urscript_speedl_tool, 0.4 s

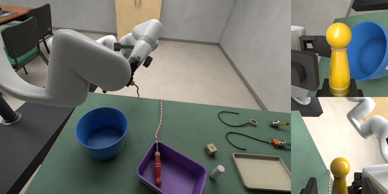R -90 304 456, -14 56 82, 47 -69 55, 56. L -48 333 486, -39 47 -80, -29 76 58, 23. Camera 604, 4 67 74, 100 -7 0

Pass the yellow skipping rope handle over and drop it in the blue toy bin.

speedl(in_tool([-0.001, -0.001, 0.027, 0.00, 0.00, 0.00]), a=5) # right
rq_move(95) # right
speedl(in_tool([0.000, 0.000, 0.000, 0.00, 0.00, 0.00]), a=5) # left
rq_move(254) # left
